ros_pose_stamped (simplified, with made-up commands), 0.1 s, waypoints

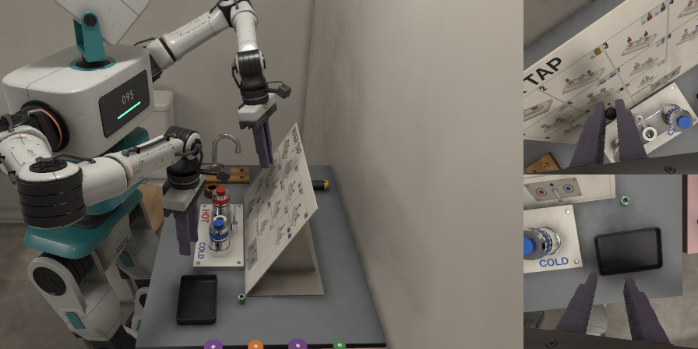R 351 -139 149, 0 0 -100, 7 -100 0, 37. L 453 132 236, 20 -2 -98, -10 -99 0, 15. Base. Camera 723 -858 840, -23 81 -53, 96 29 3
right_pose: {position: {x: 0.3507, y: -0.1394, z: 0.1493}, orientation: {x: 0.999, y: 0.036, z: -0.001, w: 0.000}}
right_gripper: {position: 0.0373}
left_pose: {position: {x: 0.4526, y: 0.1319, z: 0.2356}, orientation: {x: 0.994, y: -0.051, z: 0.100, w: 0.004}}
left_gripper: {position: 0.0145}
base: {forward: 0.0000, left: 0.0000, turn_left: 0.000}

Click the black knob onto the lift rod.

right_pose: {position: {x: 0.3501, y: -0.1399, z: 0.1486}, orientation: {x: 0.999, y: 0.036, z: 0.001, w: 0.000}}
left_pose: {position: {x: 0.4141, y: 0.1053, z: 0.1819}, orientation: {x: 0.995, y: -0.046, z: 0.093, w: 0.005}}
left_gripper: {position: 0.0000}
